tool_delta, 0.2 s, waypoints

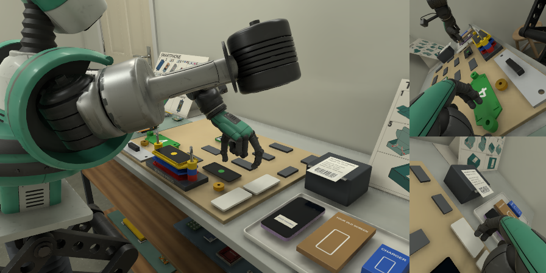R 81 353 721, 2 100 0, 88 -2 -48, 69, tips 15 5 125, 24 89 126, 6 89 125, -10 40 66, -21 39 59. L -228 379 1099, 11 99 -13, -62 17 76, 51, tips 15 -14 125, 24 -80 126, 6 -80 125, -10 -40 66, -21 -39 60. Base. Camera 437, -1 37 93, 100 3 0

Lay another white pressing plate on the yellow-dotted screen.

R503527511500501519501t500500500i500500500m500500500r500500500l500500500 L500500500500500500499t500500499i500499499m500501499r500500499l501500499 B500500500
